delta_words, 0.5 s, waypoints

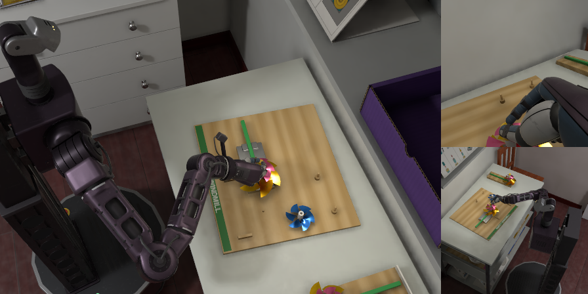R 99 1228 720, 38 66 65, 86 0 -50, 0, tips 15 31 105, 14 47 106, 5 36 63, -8 34 56, -18 33 50. Base. Camera 1358, -1 85 53, 100 1 0

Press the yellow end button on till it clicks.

R right 1 up 11 away 2 tipleft 1t496501499i499498499m500500500r500500500l500500500 B500500500
